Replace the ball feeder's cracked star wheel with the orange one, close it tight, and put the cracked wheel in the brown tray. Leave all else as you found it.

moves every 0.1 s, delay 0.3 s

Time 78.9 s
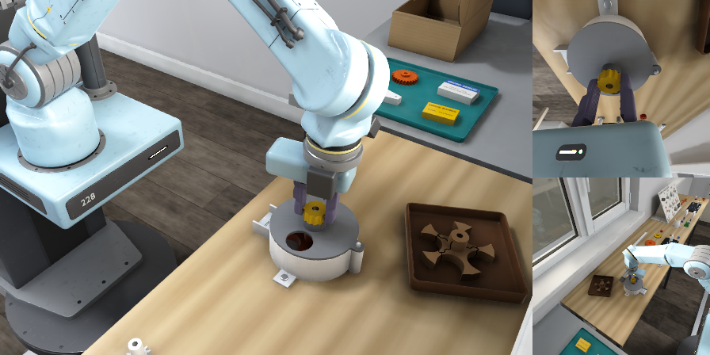C540 R519616364500600500586500448030e464532416

R493500499500555500500
R493500500500556501500
R493500501501555500500
R494500502501551500500
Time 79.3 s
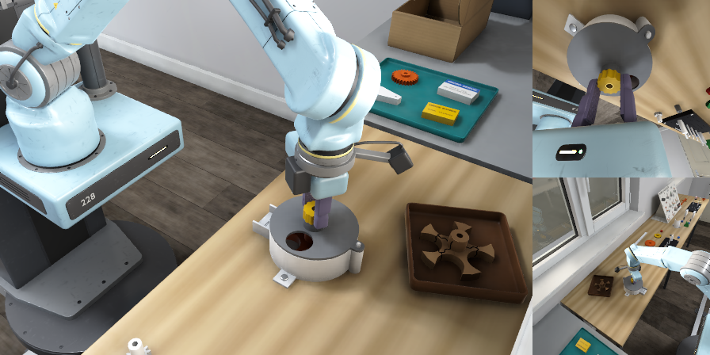C540 R517616362500600500530500404030e468534421

R494500503501547500500
R496500503500539500500
R497500503500533500500e505503508
R498500502500526500500
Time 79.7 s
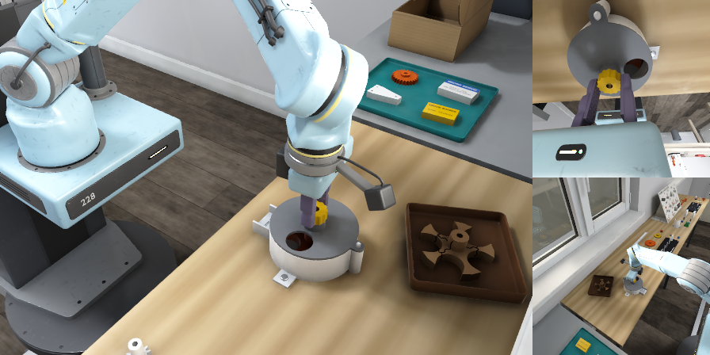C540 R513616363500600500443500418030e473536428

R498500502500520500500
R499500501500512500500
R499500500500506500500
hold
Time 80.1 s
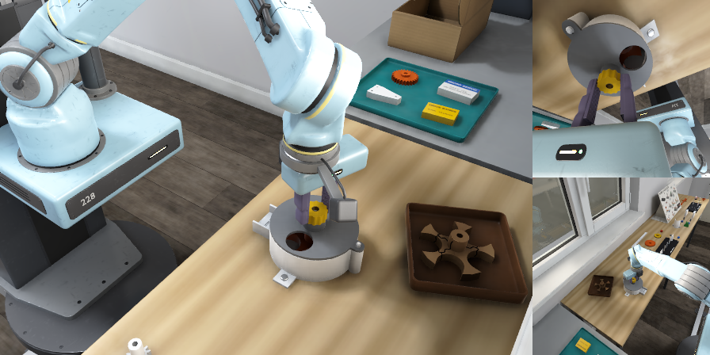C540 R512616364500600500415500448030e475538432

hold
R499500499500501500511
hold
hold
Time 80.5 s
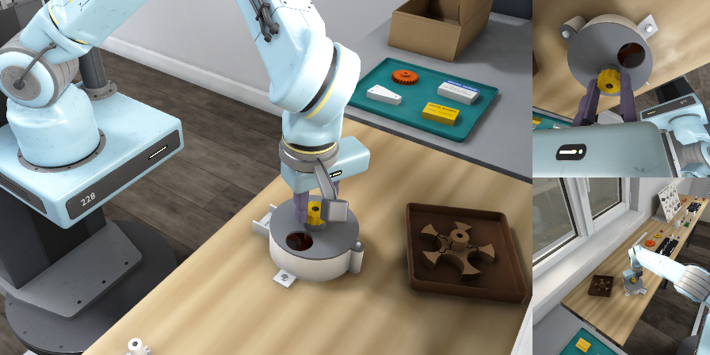C540 R512616364500600500410500457030e476538433

R501500501
R500499501
R499498500
R498495499
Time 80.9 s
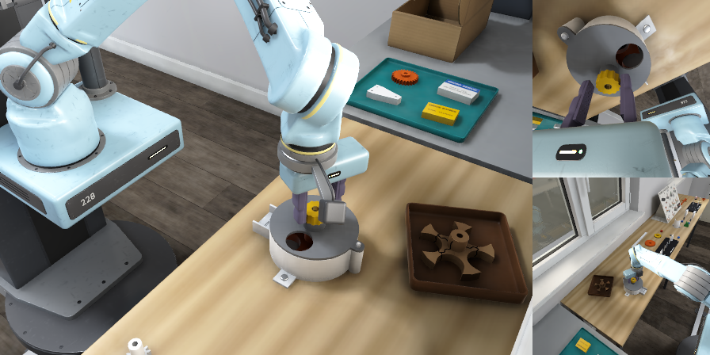C540 R512616364500600500410500457041e476538433

R498487499
R498477500499499500500
R495469502496496498500
R492465505492493495505
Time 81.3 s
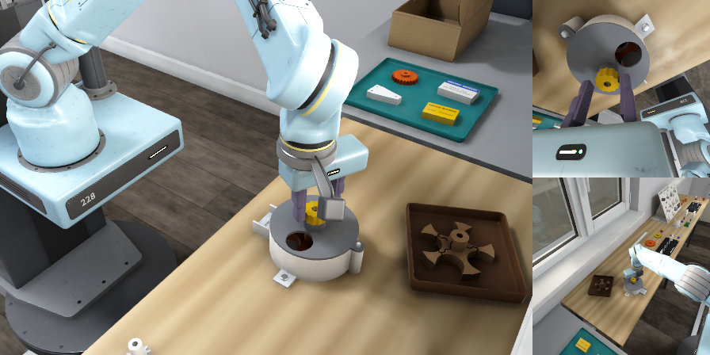C540 R511614364500600500409500457041e475537433

R489469506489491493500
R489476507488490493506
R488481507488489493500
R490484507489490493500
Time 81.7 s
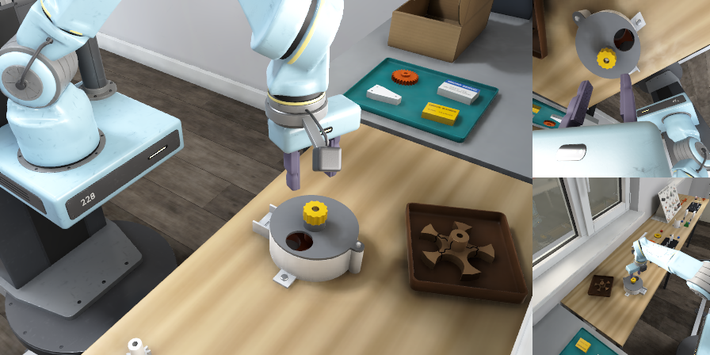C540 R509600365506599491413501451046e469530438

R492488505492493494500
R495493503495496496500
R498497501498498498500
hold
